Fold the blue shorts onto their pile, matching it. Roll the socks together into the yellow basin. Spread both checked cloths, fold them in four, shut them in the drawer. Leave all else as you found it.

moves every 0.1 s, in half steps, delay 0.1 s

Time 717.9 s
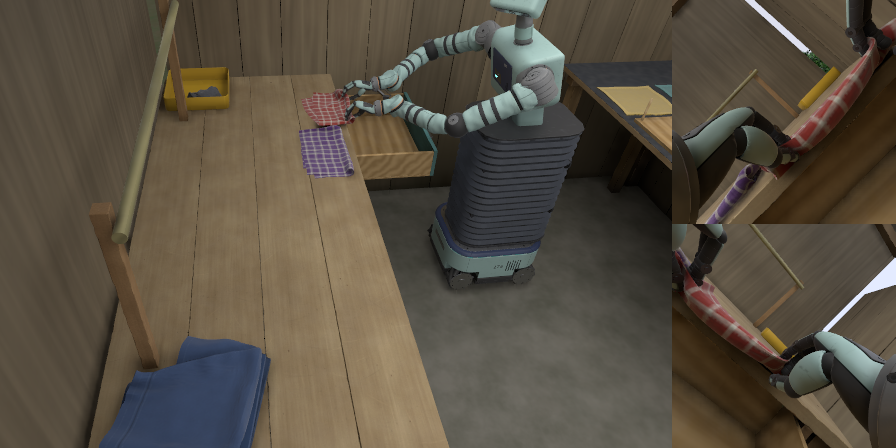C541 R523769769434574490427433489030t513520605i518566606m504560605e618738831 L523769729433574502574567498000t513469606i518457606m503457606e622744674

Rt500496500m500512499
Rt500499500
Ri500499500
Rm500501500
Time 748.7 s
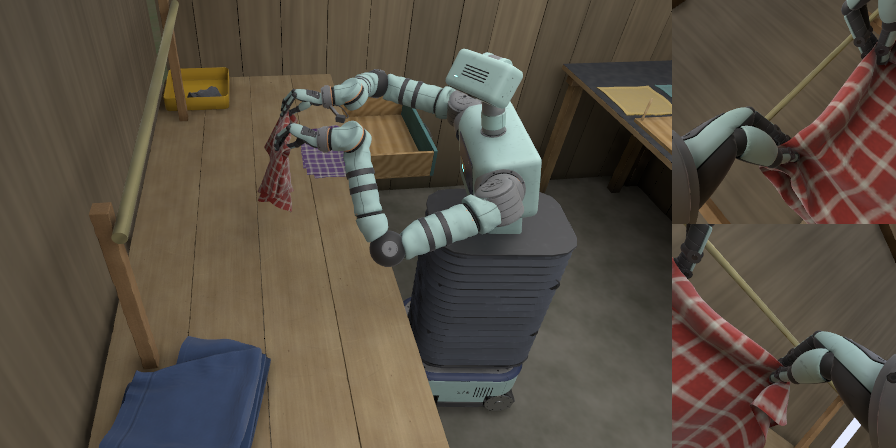C541 R471688586429570495430429494000t514535606i518544606m503538606e542697657 L471688545430571512570571488000t513469606i518457606m503457606e542724486

hold
hold
hold
hold
hold
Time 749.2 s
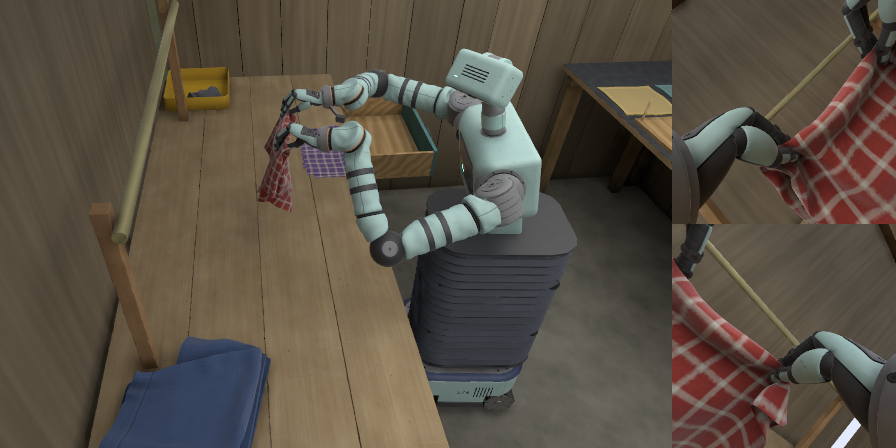C541 R471688586429570495430429494000t514535606i518544606m503538606e542697657 L471688544430571512570571488000t513469606i518457606m503457606e542724486

hold
R502500505500496500500 L510500508500496500500
R500500512500492500500 L519500515500492500500
R499500518501488498500 L529500525498488499500
R501502519499484497500 L535500531499484497500
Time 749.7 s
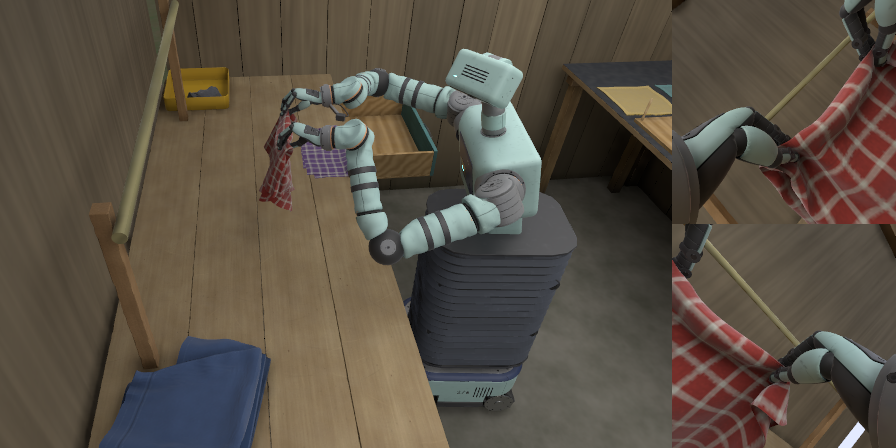C541 R470689588430571492430429490000t514535606i518544606m503539606e544697661 L475689547430571508570571492000t513469606i518457606m503457606e541725491

R501502519499482497500 L537502532499482497500
R502504517501482498500 L539504533499482497500
R502504513501482498500 L539504533499482497500
R504504509499482497500 L538504530498480499500
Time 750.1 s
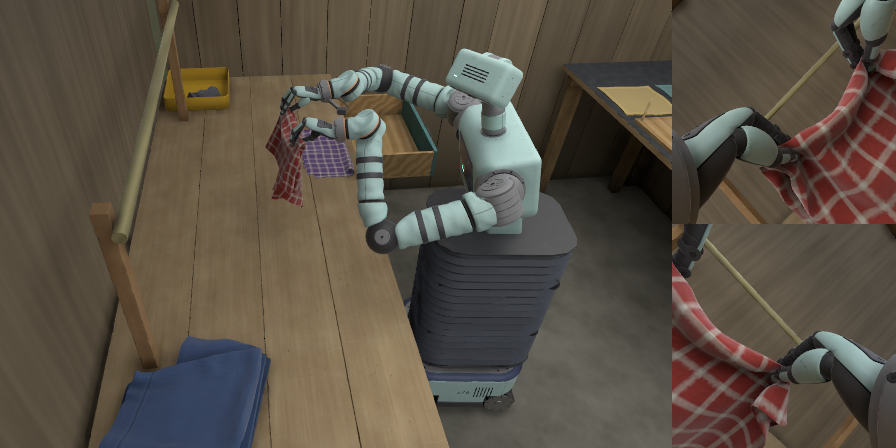C541 R470689591433572482431431481000t514535606i518544606m503539606e548697667 L483690554431572499572569502000t513469606i518457606m503457606e540728504

R503506506499482497500 L536506529498480499500
R504506505501482498500 L538506530499482497500
R507506499501480498500 L538508530499482497500
R509508496501480498500 L541508529501480498500
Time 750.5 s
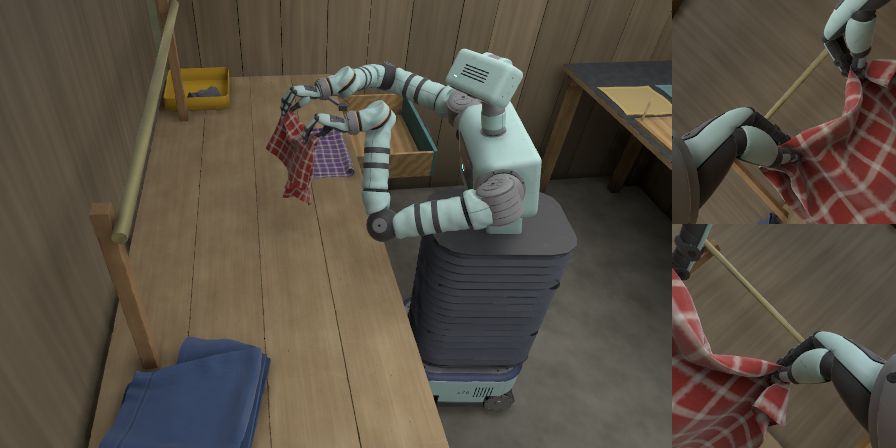C541 R471691592437573473433432471000t514535606i518544606m503539606e551696672 L491691560433573489572568512000t513469606i518457606m503457606e542731519

R510512490501480498500 L544512531501480498500
R512514486502480496500 L546514532500480496500e522508563
R516516484502480496500 L544516531500480496500e521504553
R517518482501480498500 L541518529499480497500e525506550
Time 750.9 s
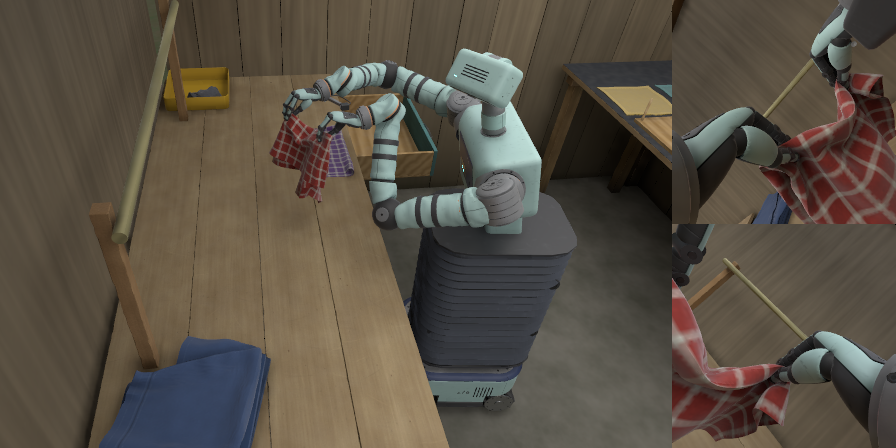C541 R473694589444575465436434460000t514535606i518544606m503539606e553696673 L500694567437575480571566523000t513469606i518457606m503457606e548733533

R513522484501480498500 L535522524499480497500e526510544
R509524487502482496500 L527524517500482496500e524510536
R505528491502486496500 L515528510502486496500e517512519
R503532495502490496500 L505532503502490496500
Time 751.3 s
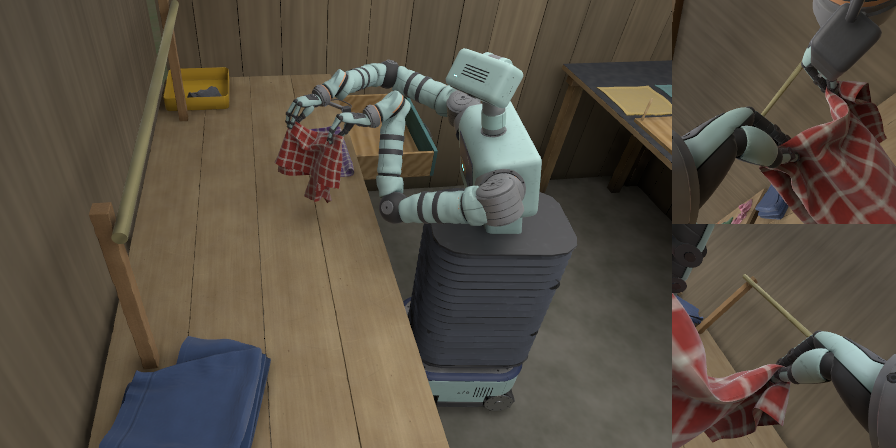C541 R475700587450576459441436452000t514535606i518544606m503539606e553696674 L506700571442577472569564533000t513469606i518457606m503457606e553735540

R504538497502496496500 L503540499502496496500
R504544497502498496500 L504544497502500496500
R501540498504500497500 L502540496502500496500
R501530498 L501532498e501514487
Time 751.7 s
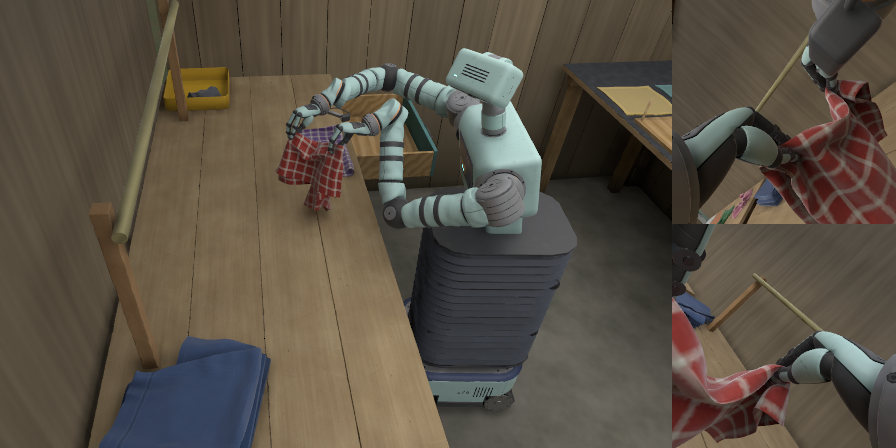C541 R475709586453578460440438449000t514535606i518544606m503539606e553700674 L506709571444578472570562535000t513469606i518457606m503457606e555741539

R503526499501500498500e500506500 L500528500501500498500
R501526498 L498526499
R500526500503500499500 L500526500502500496500
R500528500504500497500 L501528498
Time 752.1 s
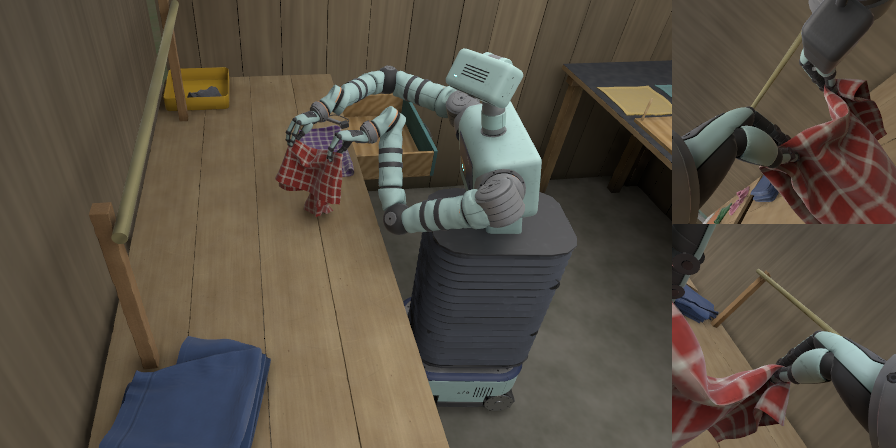C541 R475715587454579461440439449000t514535606i518544606m503539606e553702674 L505715571446579473571561535000t513469606i518457606m503457606e556743536

R500528500 L500528500e501510487
R498528499501500498500 L500526500501500498500e496506486
R498526499 L498526499502500496500e498506487
R500526500501500498500 L498526499e500506488
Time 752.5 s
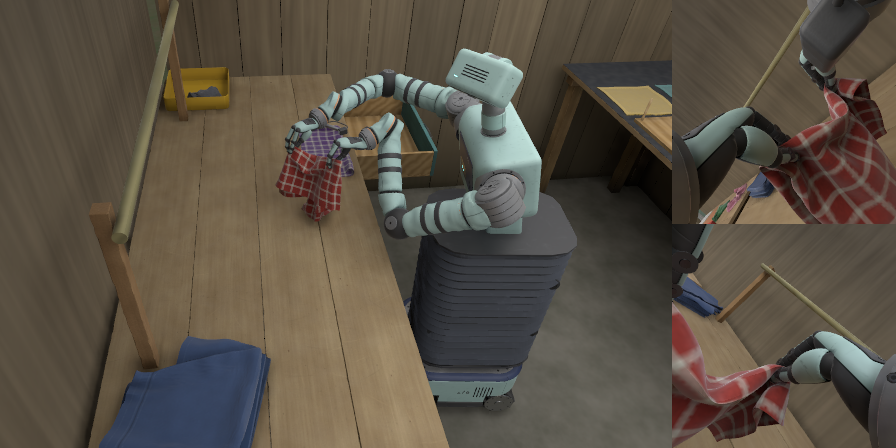C541 R474721587455580461439441448000t514536606i518544606m503539606e553705674 L505721572447580473572559536000t513469606i518457606m503457606e556745534

L502516501
R503504499
hold
hold
hold
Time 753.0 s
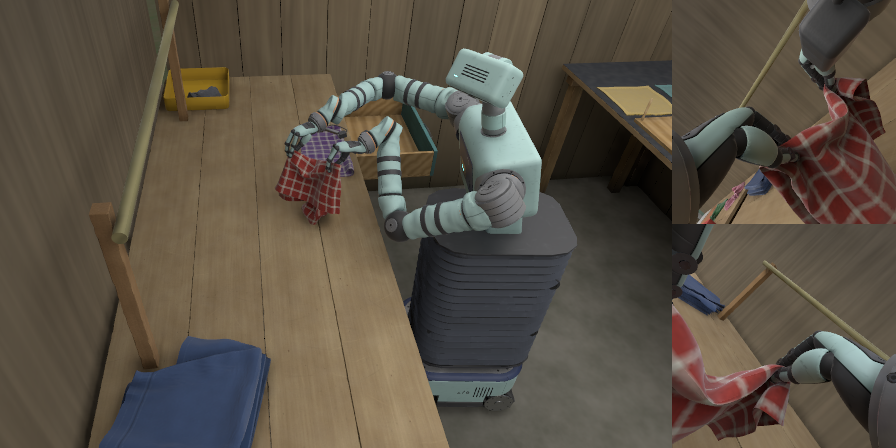C541 R474723587455581462438441448000t514536606i518544606m503539606e553706674 L505723572447581474572559536000t513469606i518457606m503457606e556746533

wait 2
R496498503502502501500 L491500495500502500500
R490500510502506501500 L480500491500506500500
R482502515500510500500 L469502485500510500500
R475504520500514500500 L462504486502514501500
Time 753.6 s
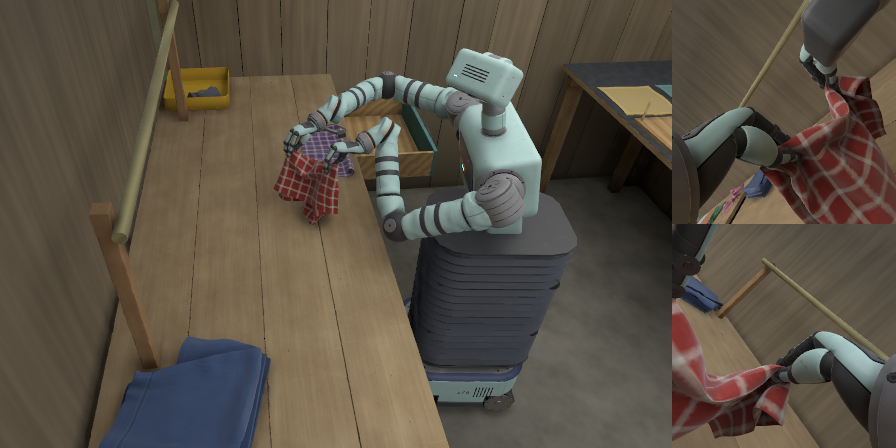C541 R473723589454581463437441450000t514536606i518544606m503539606e553707674 L501723571447581475574559533000t513469606i518457606m503457606e552744528

R474506522500516500500 L458504486502516501500
R476506519500516500500 L456504485501516498500e463462439
R477506517500514500500 L458506486501514498500e465458439
R479508513502514501500 L460508485502514501500
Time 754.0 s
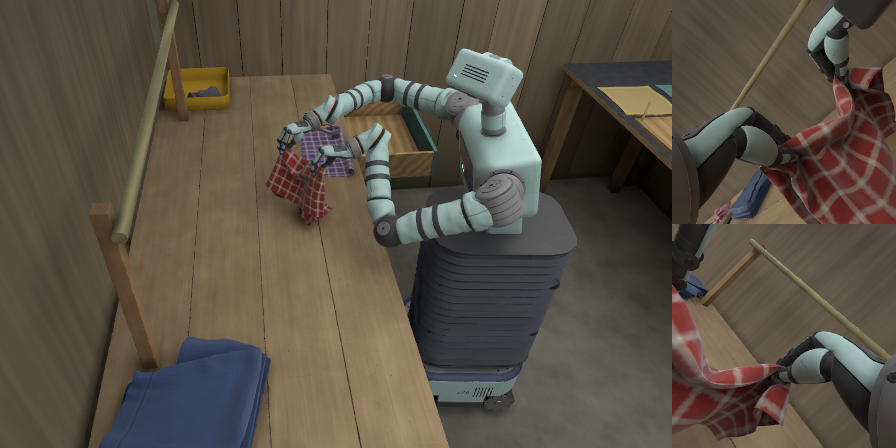C541 R466725593451581469431441457000t514536606i518544606m503539606e552710673 L491725568444581481577559525000t513469606i518457606m503457606e544736515

R479508513501514503500 L459508487502514501500
R481508510499514502500 L459508487500514500500
R483512511500514500500 L459512487500514500500
R483516511500512500500 L459514487503512499500
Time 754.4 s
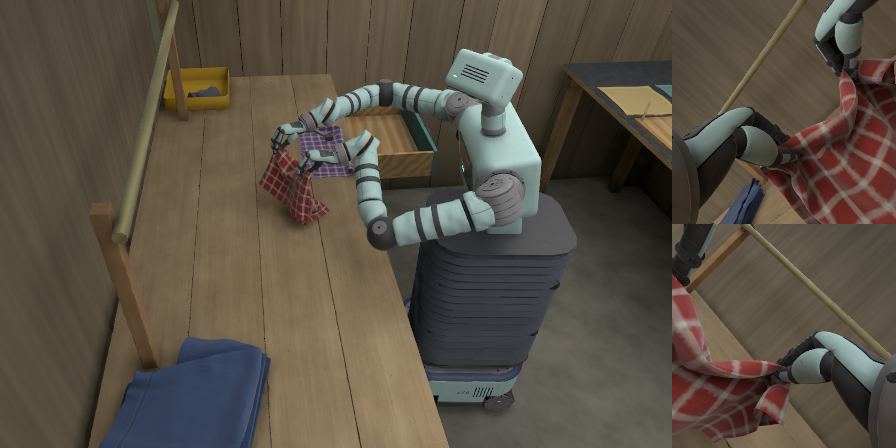C541 R461727597447581474427441465000t514536606i518544606m503539606e551714670 L482727566442581487579559516000t513469606i518457606m503457606e540729505

R484518509500512500500 L459516487503512499500e491468463
R484518507502514501500 L458518488500512500500e492468466
R484518505502514501500 L458518488500512500500
R484520505500512500500 L460520489502514501500
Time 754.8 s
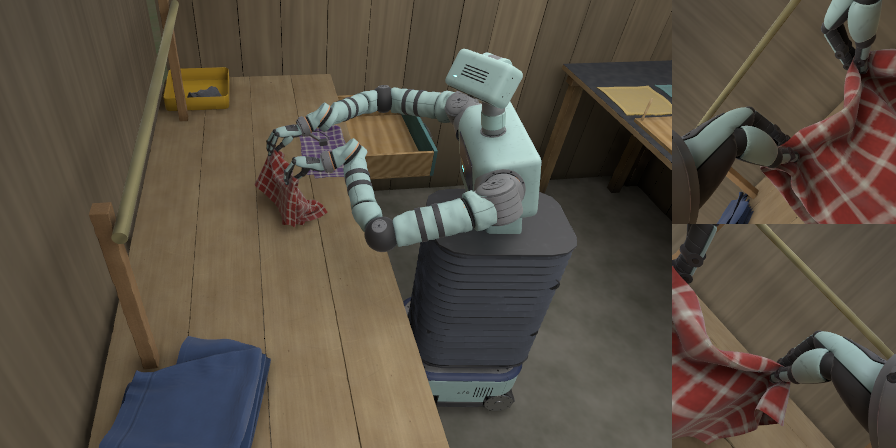C541 R457731599445581479424441471000t514536606i518544606m503539606e550718667 L472731564442581492580559509000t513469606i518457606m503457606e539723498

R485522503500512500500 L462522490502514501500
R486524501500512500500 L464522491502512501500
R487522499500512500500 L462522490500510500500
R485522498500512500500 L464522491500510500500e498484495
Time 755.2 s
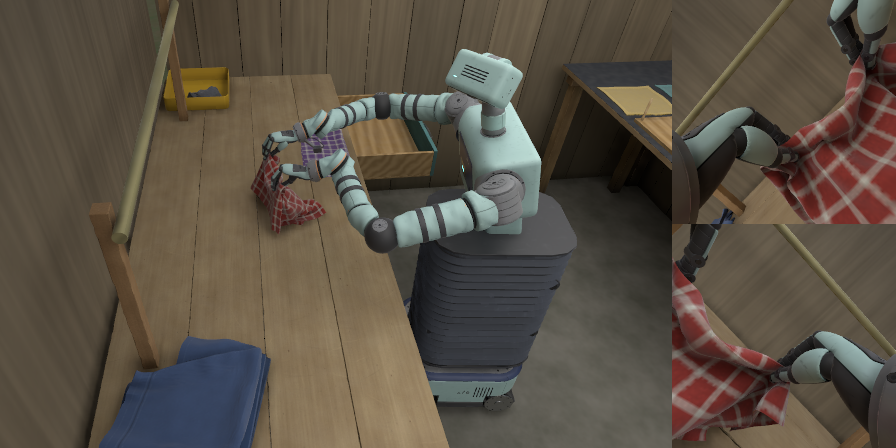C541 R453736600444581484422442478000t514536606i518544606m503539606e549723663 L463736562441581498581559502000t513469606i518457606m503457606e539721495

R484524496499510502500 L464522491502510501500
R486524497501508503500 L464524491502508501500
R486526497502510501500 L465528492500508500500
R486528497500510500500 L464526494500508500500
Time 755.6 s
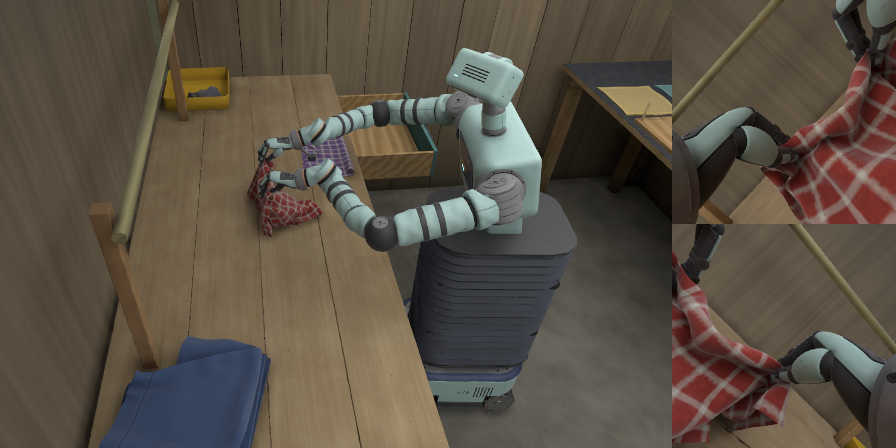C541 R449742599442581488421441484000t514536606i518544606m503539606e548727658 L454742561441581502581559497000t513469605i518457606m503457606e538719495

R486528497500508500500 L464526494500506500500
R486528497500508500500 L465528492500506500500
R486530497500510500500 L467530493502508501500
R486530497500510500500 L470528492502508501500
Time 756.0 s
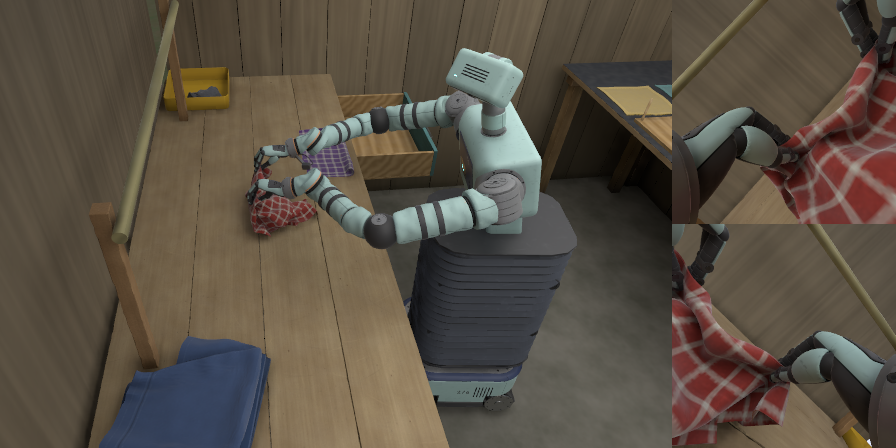C541 R446748599442581492420441490000t514536606i518544606m503539606e547731652 L446748559442581505581559492000t513468605i518457606m503457606e538720498

R489524496500508500500 L476522494
R492516498 L483516498500504500500
R498508499502502501500 L492508498
hold
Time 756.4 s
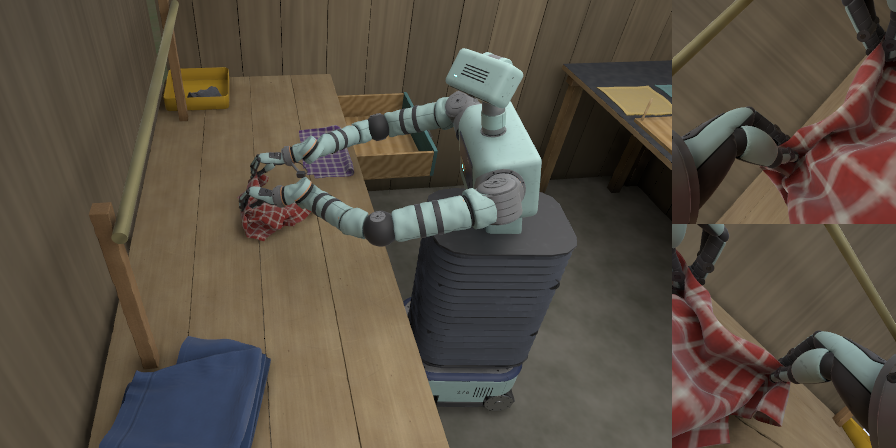C541 R443753598442581495419442493000t514536606i518544606m503538606e546733648 L441753559442581508580559489000t513468605i518457606m503457606e538720501

hold
hold
hold
Rt503536480i497476487m501490493 L500500500t505464479i497523487m501512492
R500500500t500514493i499495496m500507499 Lt502485493i499504497m500496498
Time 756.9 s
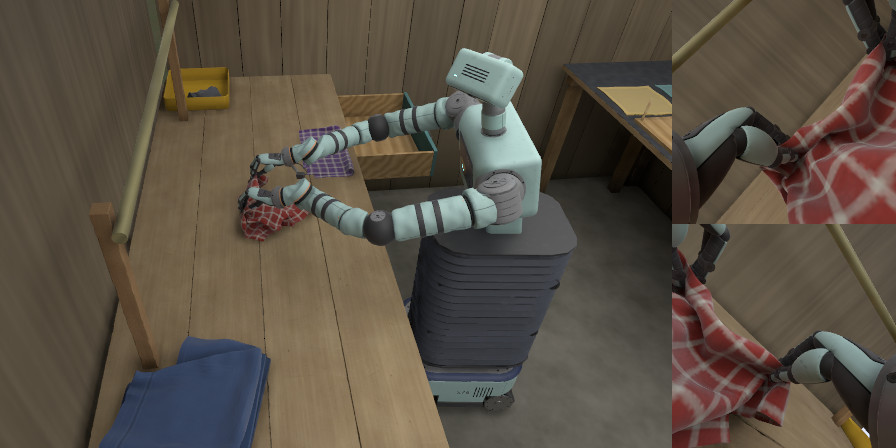C541 R443753598442581496419441493000t514536606i518545606m503539606e546733648 L441753559442581508580559489000t513468605i518457606m503457606e538720501

R500502500t499485499i500518500m500524500 L503502499t500514499i500481500m500479500
Rt499475500i499523499m500532501 L503502499t500525499i500470500m500477499
R501502498t499467499i499526498m500526499 Lt500528500i500473499m500481500
Rt499480499i499513499m500512499 L500500500t500516500i500487499m500488499
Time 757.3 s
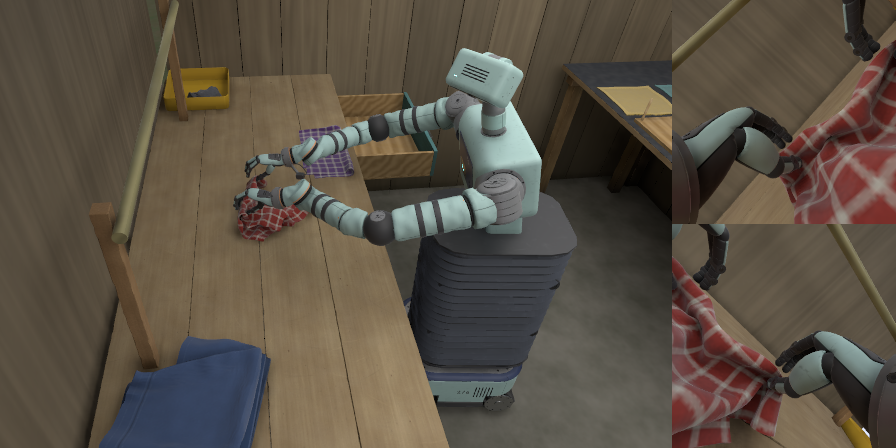C541 R443754598442581496419441493039t513516605i518567605m503568606e546734648 L440754559442581508580559489042t513487605i518431606m503435606e538720502

Rt499492499m500503499 L500502500t500505500m500494500
R500500500t500499500 Li500501500
R500502500i500499500 L501502498t500499500
hold
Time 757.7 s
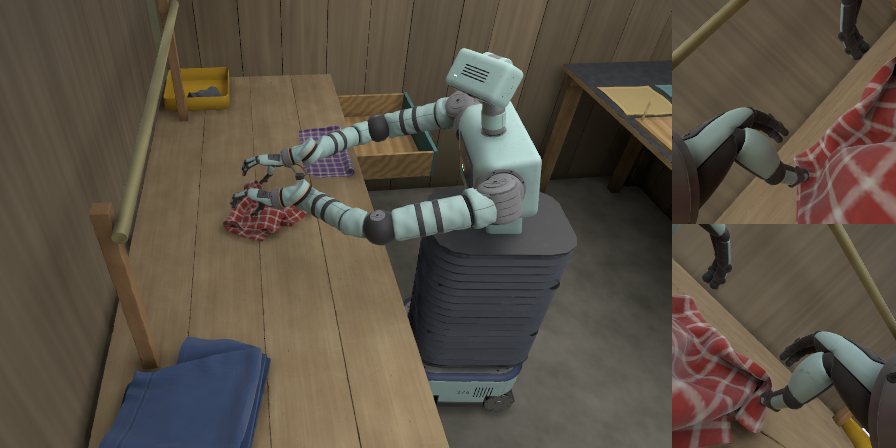C541 R442754598442581496419441493051t513508604i517571605m503571605e546734647 L440754559442581508580559489051t513493605i518429605m503429606e538721502

R503502499 L501502498
R500502500
R500502500 L500502500
hold
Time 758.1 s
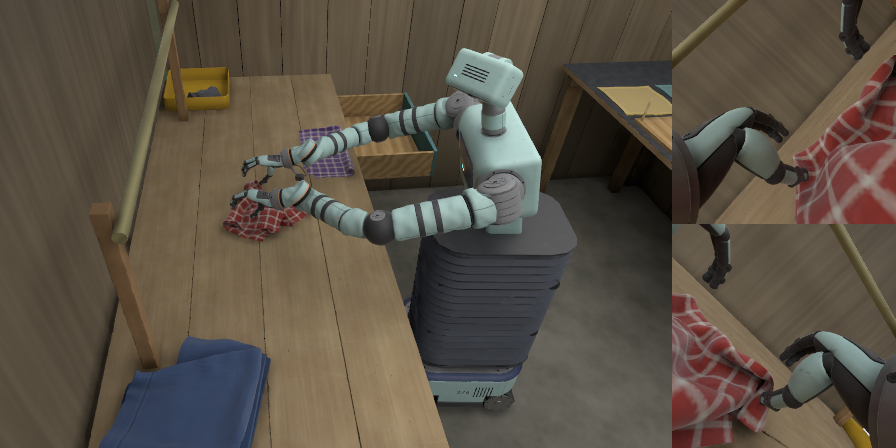C541 R442755598442581496419441493051t513508605i517571605m503571605e546734647 L440755558442581508580559489050t513492604i518429605m503429606e538721503

hold
hold
R510484503e498492512 L512482500e496488486
R519466506e501486523 L521466500e497480473
R532452508498500499500e505486532 L533454498
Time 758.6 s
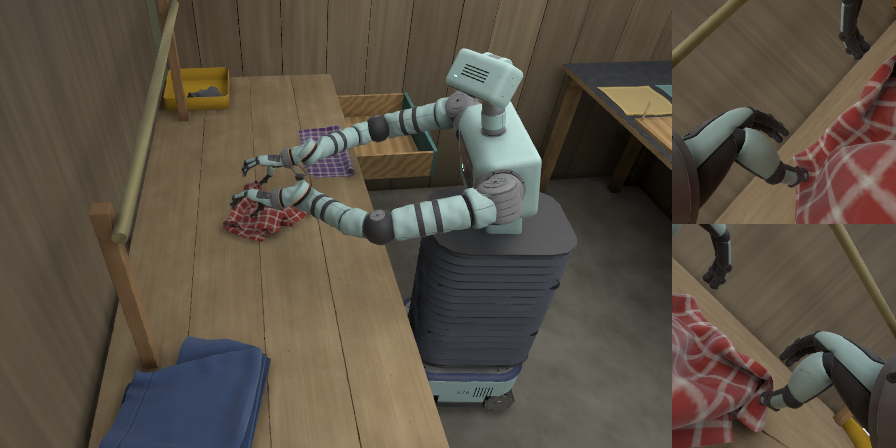C541 R443753599441581496419441493051t513508605i517571605m503571605e546733650 L441753559442581508580559489050t513492605i518429605m503429606e538719500

R541446513499498497500 L545446493499502497500
R546450516500494491500 L552450485499506490500
R549458518501492487500 L556458476499508486500
R554464518502492485500 L564466467497510485500e514462430
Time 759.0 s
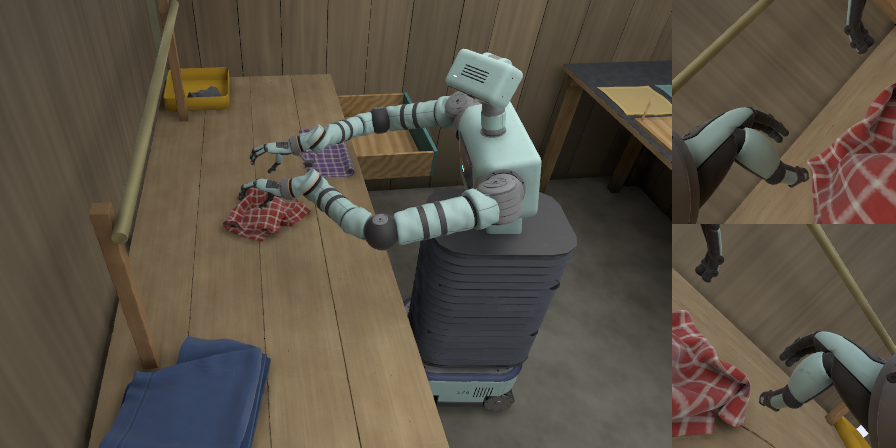C541 R452742602445583494417445491050t513508605i517571605m503571605e549728660 L451742556445583509582555487050t513492605i518429605m503429606e539714487

R557470518504490484500 L568470460495510484500
R559480514502490483500 L571478459495510484500
R560490511502490483500e519472540 L569488463498510483500
R564496508502492483500 L568496464498508483500
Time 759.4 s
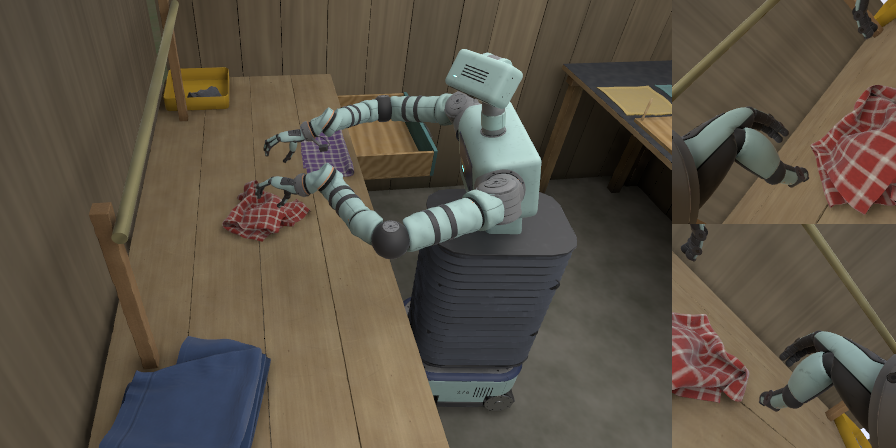C541 R465737605455589492412455485050t513508605i517571605m503571605e553722669 L465737548456589510587546480050t513492605i518429605m503429606e544706472

R567498507504492484500 L569498465495508484500
R569502504504492484500 L570498468495508484500
R571504500503492486500 L572498469497508485500
R574506498502492485500 L572500469497508485500e533470457
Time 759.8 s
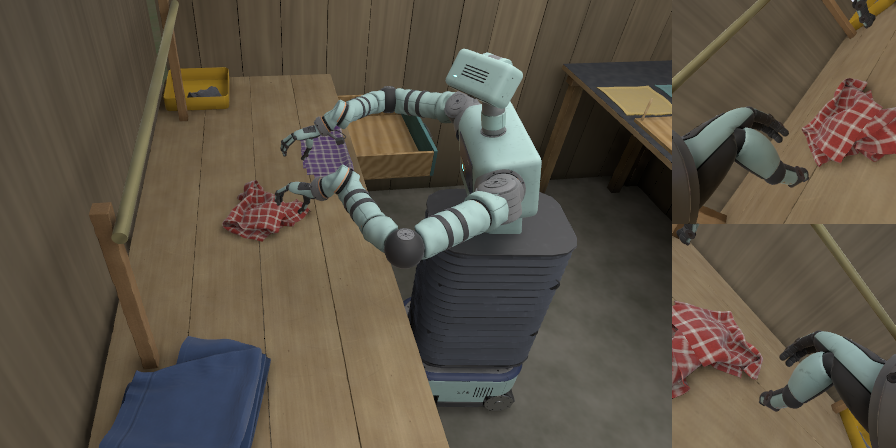C541 R479737606466594493409465478050t513508605i517571605m503571605e558719676 L481737541466594510590535473050t513492605i518429605m503429606e550702461

R576508494504494484500 L571500471494508485500
R563508494503494486500 L559500476495506488500
R544508495501496489500 L542500482499504490500
R524506497 L523500492499502493500
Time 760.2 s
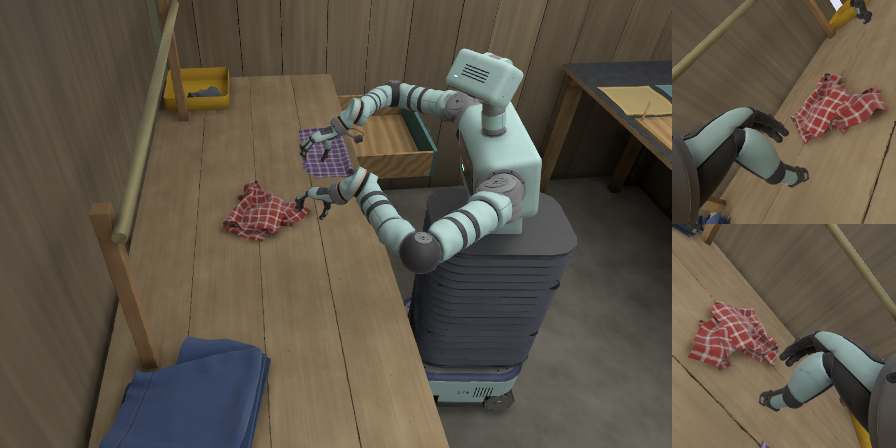C541 R494739605475597493407474473050t513508605i517571605m503571605e561716680 L494737535475597508591526468050t513492605i518429605m503429606e556697454

hold
R503500499
hold
hold
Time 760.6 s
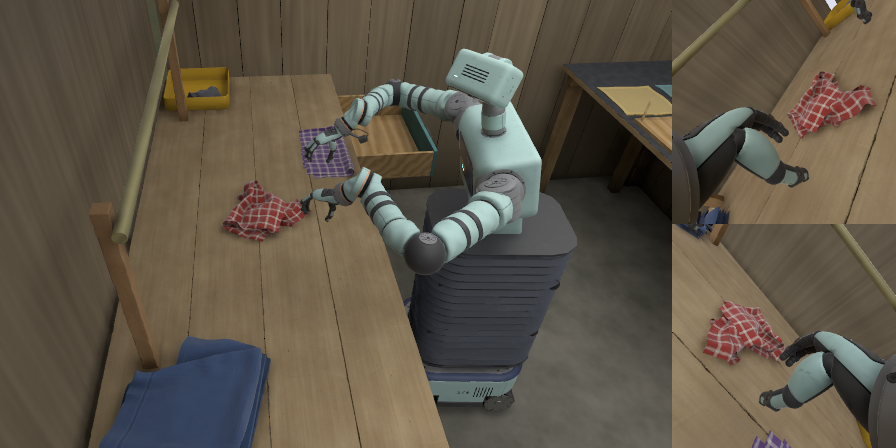C541 R496739605477597493407476473050t513508605i517571605m503571605e561716680 L496737534477597508591524468050t513492605i518429605m503429606e557696454

hold
R506498506500498500500 L499502513500496500500t500495500i500505500m500505500
R509494512499496502500 L496508528499490497500
R512492520498496504500 L492514544498482495500t500495500i500505500m500505500
R515492527500496504500 L490518556498478495500t499500500i500501500m500501500
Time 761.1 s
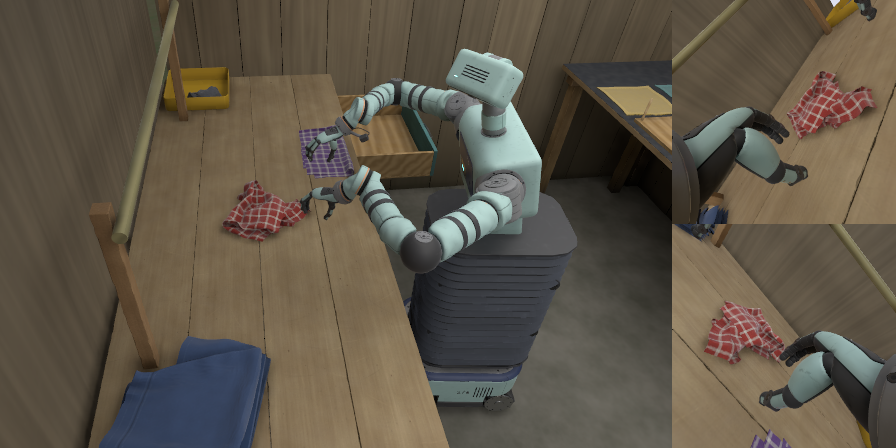C541 R497738606476597492408475471050t513508605i517571605m503571605e564715683 L495738538479597507593522472042t513488605i518433605m503433606e551698460

R517492528500496504500 L489520560498476495500t500490499i500506499m500504499
R516492525499496502500 L490522559498476495500t500499500i500502500m500502500
R516490525499496502500 L491524557499476493500t501493499i500505500m500504499
R516492525498494504500 L490526556499478493500t500502500i500499500m500500501
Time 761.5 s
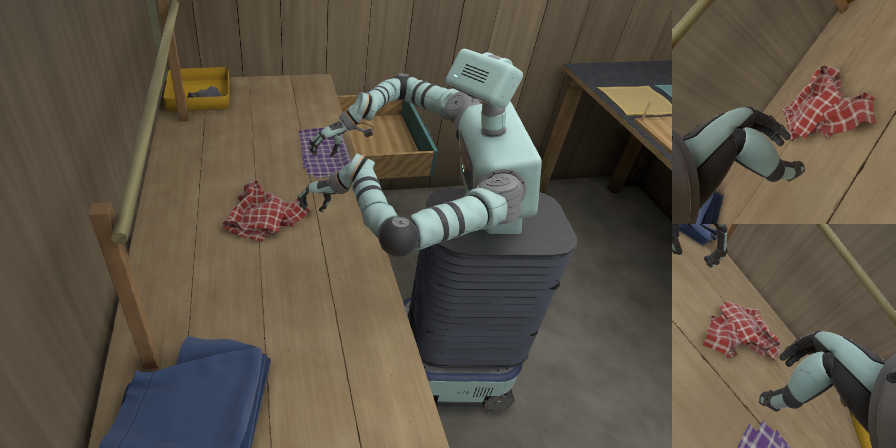C541 R500737612474596491409472469050t513508605i517571605m503571605e570712688 L493743551483598502598517490034t513484604i518437605m503436605e541700477

R514492524498494504500 L490528556498476495500i500499500m500499500
R514492524498496504500 L491528554498476495500m500499500
R513492526498496504500 L492530552501476494500
R514492524500496504500 L493532551501474494500
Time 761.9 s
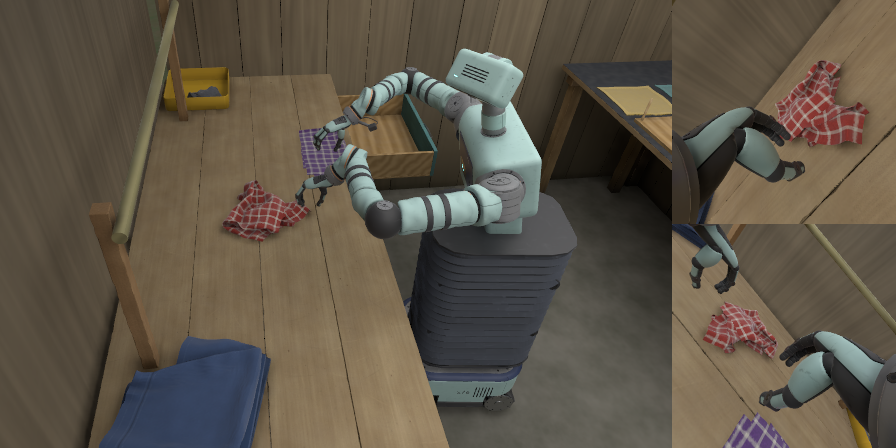C541 R503735618472595489411469466050t513508605i517571605m503571605e578708693 L490749563488599499599512508035t513485604i518437605m503436605e536703494

R514492524500496504500 L493536551501474494500
R512492523498496504500 L492536548501476494500
R509494516498496504500 L493530537502480496500
R509496509 L497524526502486496500
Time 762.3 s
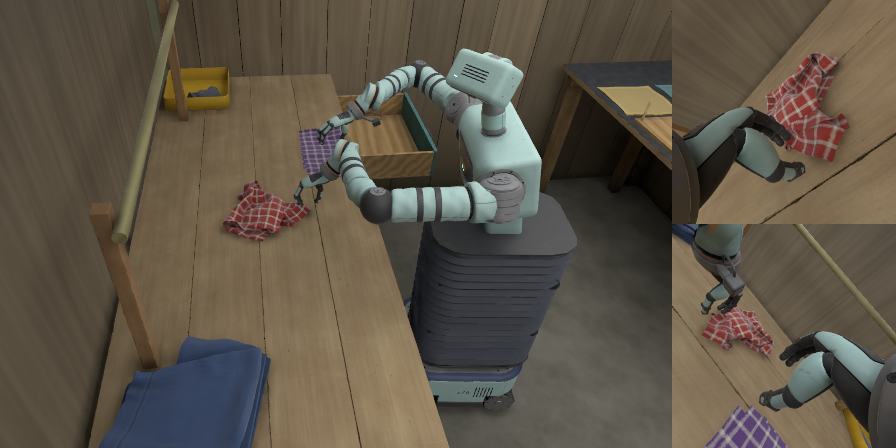C541 R505733623469594487413466463050t513508605i517571605m503571605e585703696 L488757574494600498596506527036t513485604i518437605m503436605e535707511

R505498503 L500520512501492498500
R502498501 L501518503
L501520498
L502520496e502506501
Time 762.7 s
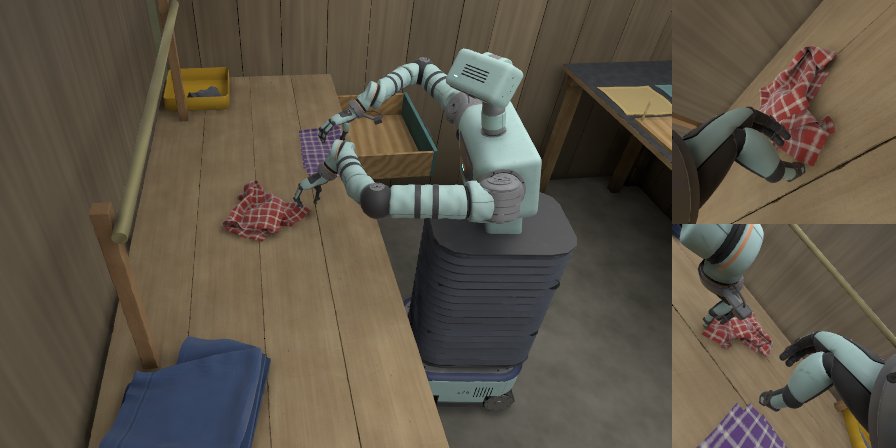C541 R505733624469594487414466463050t513508605i517571605m503571605e586702696 L488762577495600498595505532036t513485604i518437605m503436605e536710514

L503520499e502504501
L503518499
L501520498
L501518498
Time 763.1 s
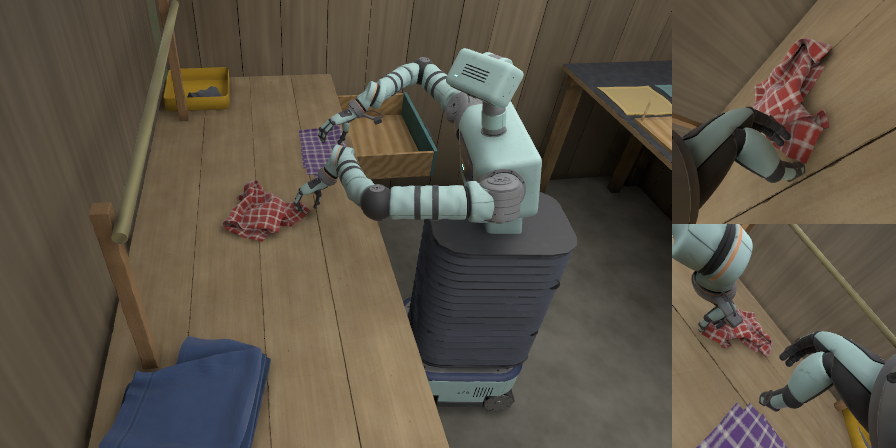C541 R505733624469594487414466463050t513508605i517571605m503571605e586702696 L488766576495600498595505532036t513485604i518437605m503436605e536711514

L503512499
hold
hold
hold
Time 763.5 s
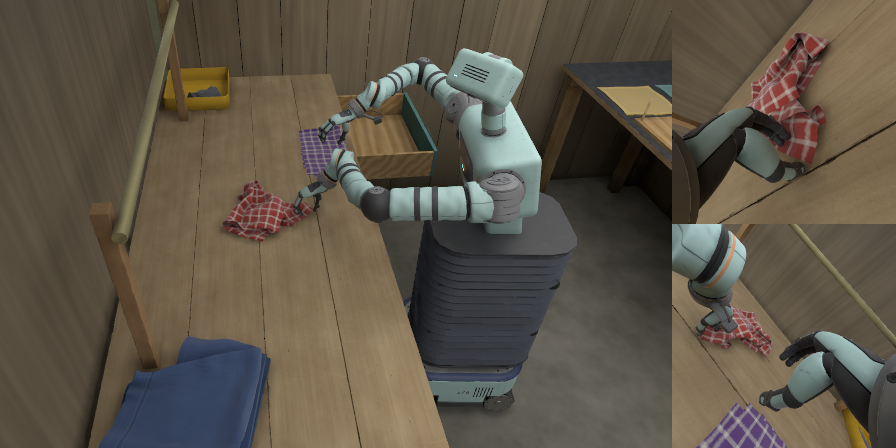C541 R505733624469594487414466463050t513508605i517571605m503571605e586702696 L488768576495600498595505531036t513485604i518437605m503436605e536712515

L503500499t500495500i500504500m500505500
L502502501
L501504503i500504500m500505500
L501504503t500496500i500504500m500505500
L501502503i500504500m500505500
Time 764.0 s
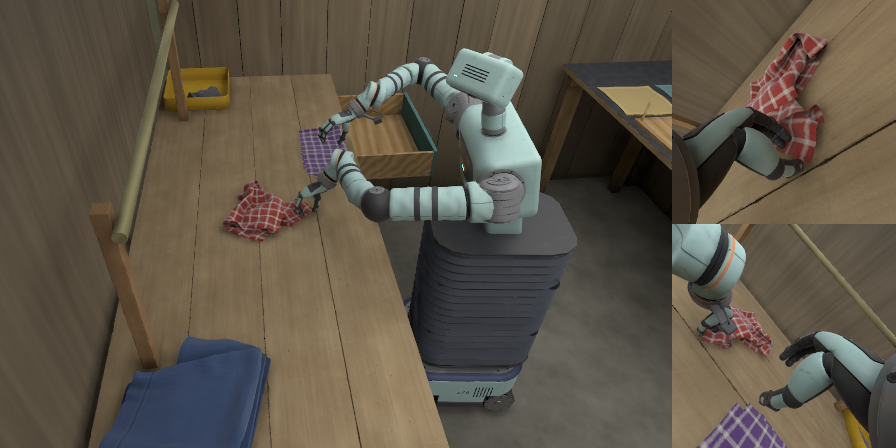C541 R505733624469594487414466463050t513508605i517571605m503571605e586702696 L488769577495600498595505531025t513480604i518442605m503443605e536713515

L503500504t500496500i500504500m500505500
L503500504t500496500i500504500m500505500
L501500503t500496500i500504500m500505500
L501500503t500496500i500504500m500505500
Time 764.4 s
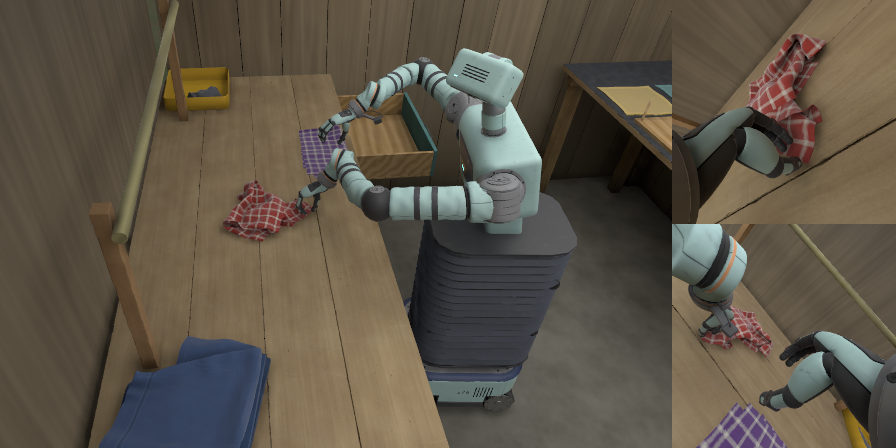C541 R505733624469594487414466463050t513508605i517571605m503571605e586702696 L488769578495600498595505531016t512476604i518447605m503449605e537713516

L503500504t501496500i500504500m500505500
L503500504t501496500i500504500m500505500
L501500503t501496500i500504500m500505500
Lt500496500i500505500m500506500
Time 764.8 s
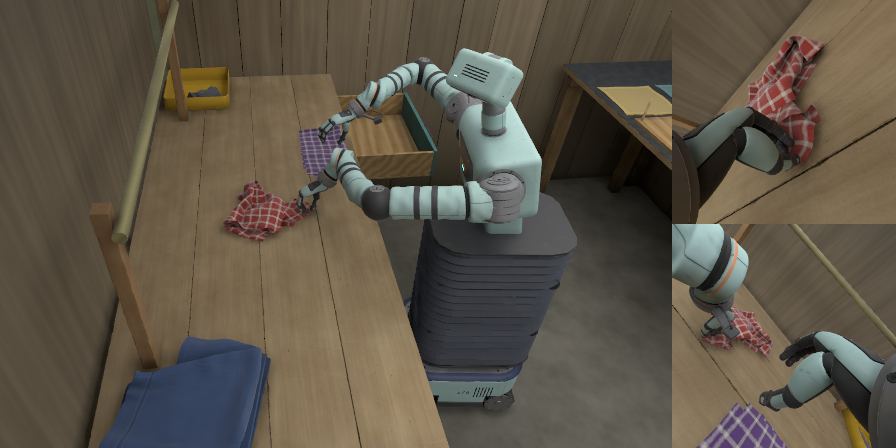C541 R505733624469594487414466463050t513508605i517571605m503571605e586702696 L488769579495600498595505531006t513471604i518451605m503455606e537713518

Lt500496500i500505500m500506500
Lt500496500i500505500m500506500
Lt500495500i500505499
Lt500494500i500506499
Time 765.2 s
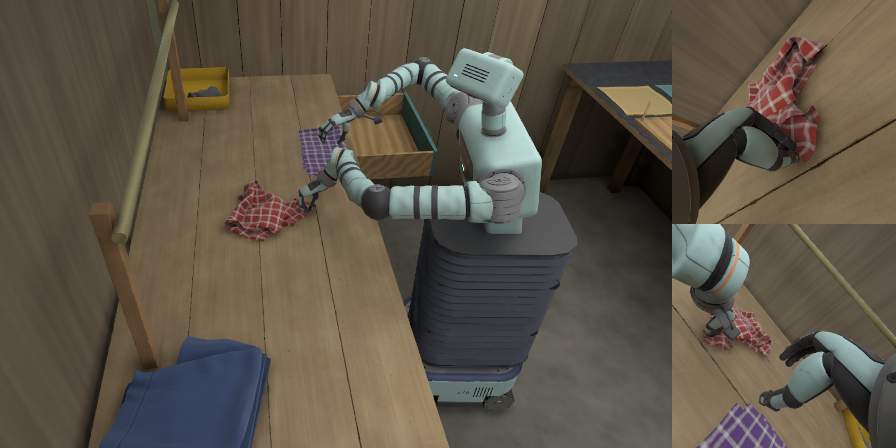C541 R505733624469594487414466463050t513508605i517571605m503571605e586702696 L487769579495600498595505531000t513469605i518457605m503460606e537713518

Lt499493500
Lt499492499
Lt500488497i499504499m501504498
Lt503475489i498515493m501508495
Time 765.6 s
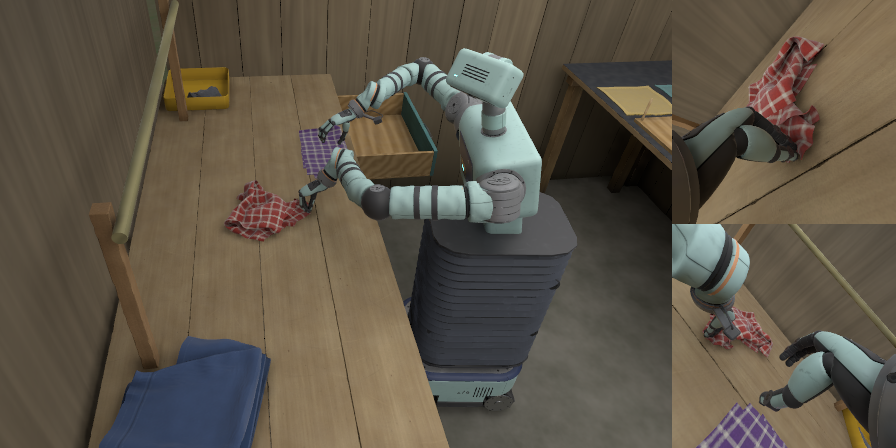C541 R505733624469594487414466463050t513508605i517571605m503571605e586702696 L487769579495600498595505531000t512465606i518458605m503461606e537713518

Lt505463480i496524487m501512492
Lt507460476i496526484m501513491
Lt507462477m501512492
Lt507464477i496522486
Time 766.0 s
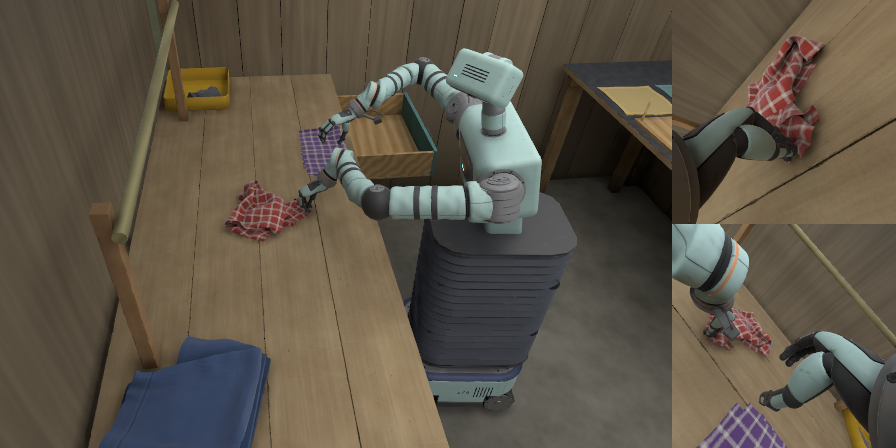C541 R505733624469594487414466463050t513508605i517571605m503571605e586702696 L487769579495600498595505531000t511459604i518462604m504463605e537713518

hold
L503492499
L504482497501502503500
L504470497499504506500
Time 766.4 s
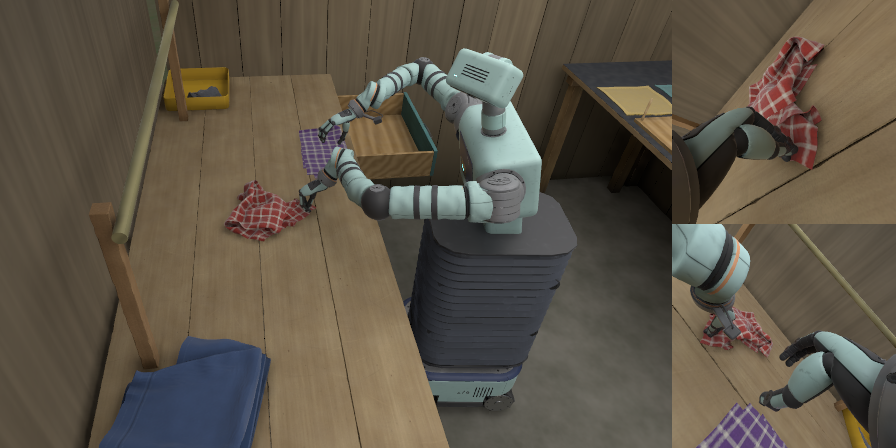C541 R505733624469594487414466463050t513508605i517571605m503571605e586702696 L488767579494600498595506531000t511458604i518462604m503463605e536712517

L505460498497504505500
L508456498497504505500
L509458496498504508500t501504501i500496501m500496500
L511460497498506508500
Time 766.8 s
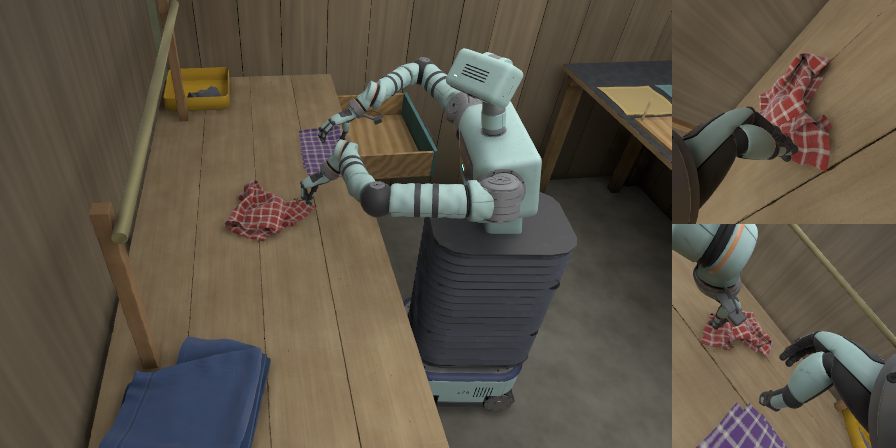C541 R505733624469594487414466463050t513508605i517571605m503571605e586702696 L489759579489599497595511528000t511459604i518460605m503462605e536707515

L512460495498506508500
L514460492497506510500t501493496i499507497m500501499
L515460490497506510500t501491495i499509497
L514468492499504506500t501495497i499507498m500501500
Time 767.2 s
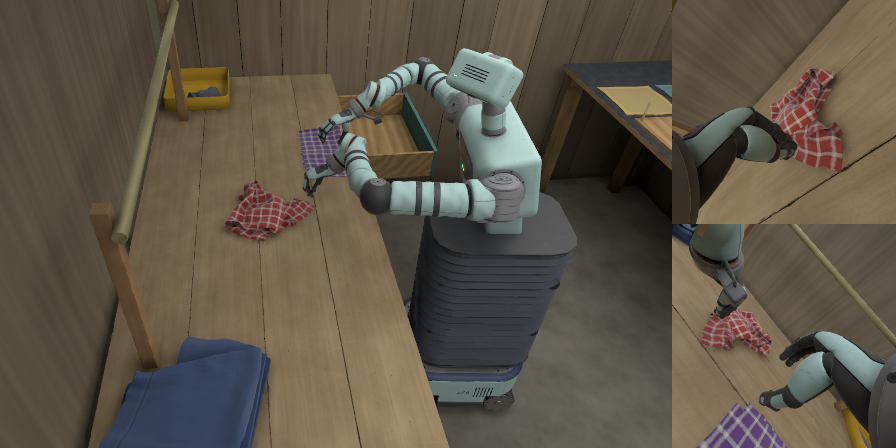C541 R505733624469594486414466463050t513508605i517571605m503571605e586702696 L491750577482598496596519523000t512459603i519458605m503460604e535702511

L511478492500504504500t500500499i499503500m500499501
L507488495t500505500i500498500m499498501
L504494497499500502500
Lt499501500i500499500
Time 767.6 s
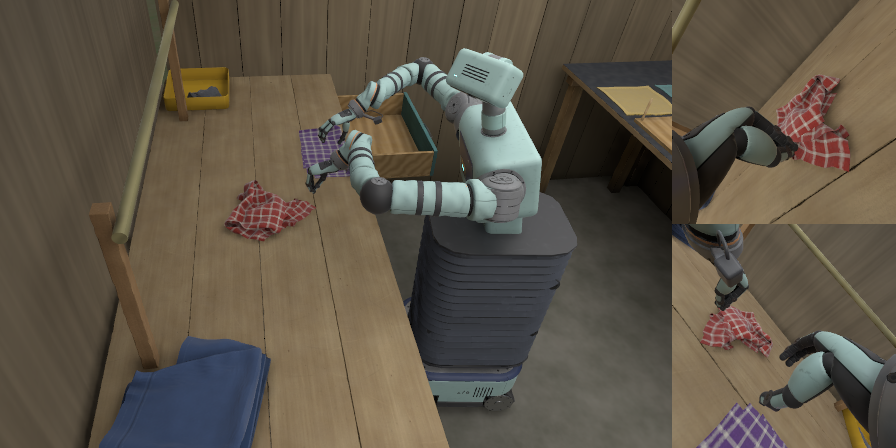C541 R505733624469594487414466463050t513508605i517571605m503571605e586702696 L492747576480598496595521521000t511462603i519459605m503460604e535701509

Lt500499499i501500500
L502502501m499498501
L499504502501500498500t500506501i501494502m499493502
L498508504500500496500t499518502i501482503m499483502
